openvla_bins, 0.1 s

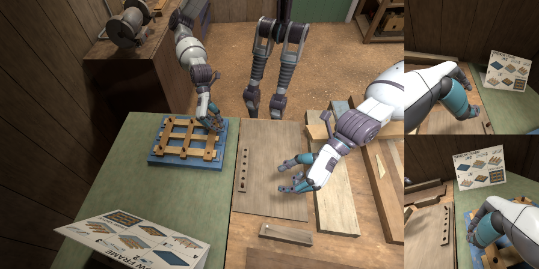R 76 -33 990, 64 69 34, -60 72 -33, 0, tips 21 43 153, 25 70 155, 8 55 79. L 260 139 698, -62 34 70, 18 -81 56, 28, tips 22 -24 153, 22 -92 155, 9 -55 93. Camera 892, -13 -60 -79

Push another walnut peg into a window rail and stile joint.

124 120 134 122 131 119 0 128 128 128 128 128 128 128 128 128 128 128 128 128 128 128 61 128 128 128 128 128 128 128 128 128
